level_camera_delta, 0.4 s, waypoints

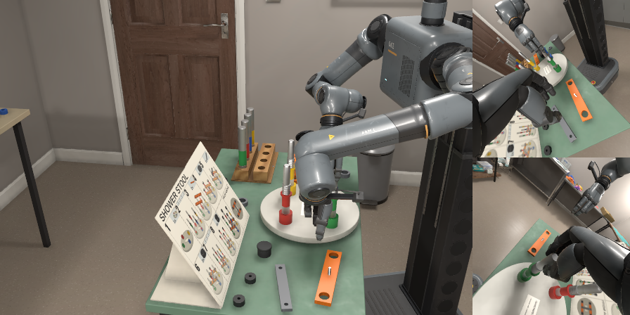R 268 706 1247, 0 100 -3, -19 -3 -98, 17, tips 16 29 123, 25 64 125, 6 60 123, -14 43 57. L 181 682 950, 0 100 0, -18 0 -98, 36, tips 16 -20 124, 26 -73 125, 6 -73 124, -13 -40 66. Base. Camera 916, -1 46 89, 100 3 0

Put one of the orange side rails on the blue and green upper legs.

R490457510500498500538t500480500i502519499m500523501r500498507 L500500500500500500501t500500500i500499500m500500500r500500500 B500500500
